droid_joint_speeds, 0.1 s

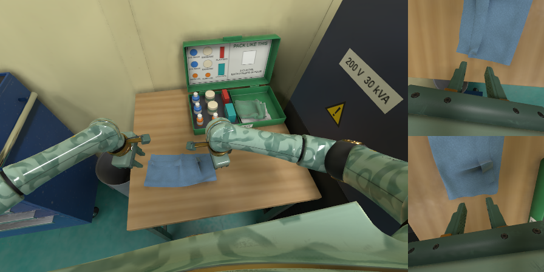R joints 40 27 -71 96 67 -98 0, 399 -114 69, 14 1 -99, 99 6 14, 37. L joints 48 35 -73 87 79 -77 -32, 452 155 74, 10 -19 -98, -96 23 -14, 35. Torso joints 442. Base. Head -11 56. Camera 105 -14 687, 55 -11 -83, -20 -98 0

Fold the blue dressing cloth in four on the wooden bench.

[-0.07, -0.11, -0.04, -0.03, 0.08, -0.21, 0.38, 0.69, -0.04, -0.02, -0.15, 0.19, -0.18, -0.24, 0.41, 0.68, 0.000, 0.000, 0.000, 0.00, 0.00, 0.00]
